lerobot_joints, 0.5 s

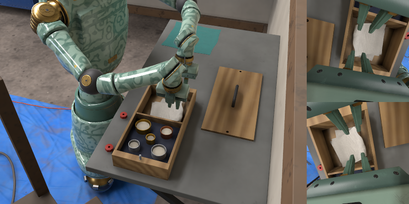R joints 70 14 -42 67 111 -136 -21, 580 -117 98, -9 24 -97, 95 32 0, 20. L joints 90 7 -85 70 110 -92 19, 556 -39 99, 8 -23 -97, -94 -33 0, 20. Torso joints 313. Base. Camera 1077 -876 952, -45 58 -68, 79 61 -1
{"right_j1.pos": 69.6, "right_j2.pos": 13.7, "right_j3.pos": -41.5, "right_j4.pos": 66.6, "right_j5.pos": 111.5, "right_j6.pos": -135.9, "right_j7.pos": -20.9, "right_grip.pos": 18, "left_j1.pos": 89.6, "left_j2.pos": 7.1, "left_j3.pos": -85.0, "left_j4.pos": 70.1, "left_j5.pos": 110.0, "left_j6.pos": -91.6, "left_j7.pos": 19.1, "left_grip.pos": 18, "t1.pos": 312.8, "forward.pos": 0.0, "left.pos": 0.0, "turn_left.pos": 0.0}

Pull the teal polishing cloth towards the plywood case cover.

{"right_j1.pos": 69.9, "right_j2.pos": 13.7, "right_j3.pos": -41.7, "right_j4.pos": 66.5, "right_j5.pos": 112.1, "right_j6.pos": -136.2, "right_j7.pos": -20.6, "right_grip.pos": 18, "left_j1.pos": 89.7, "left_j2.pos": 7.2, "left_j3.pos": -84.9, "left_j4.pos": 70.2, "left_j5.pos": 110.3, "left_j6.pos": -91.8, "left_j7.pos": 19.1, "left_grip.pos": 18, "t1.pos": 312.8, "forward.pos": 0.0, "left.pos": 0.5, "turn_left.pos": 0.3}
